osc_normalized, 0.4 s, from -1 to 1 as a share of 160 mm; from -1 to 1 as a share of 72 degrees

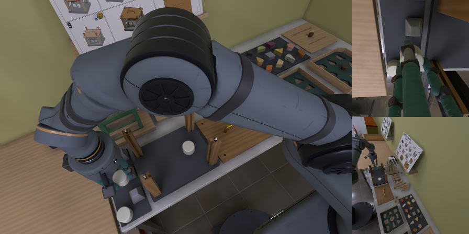R 441 389 111, 0 0 -100, 70 -71 0, 42. Base. Camera 192 273 670, 53 -19 -82, -46 -89 -9

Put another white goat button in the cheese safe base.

[0.029, -0.483, 0.053, 0.000, -0.001, -0.083, 0.39, 0.000, 0.000, 0.000]
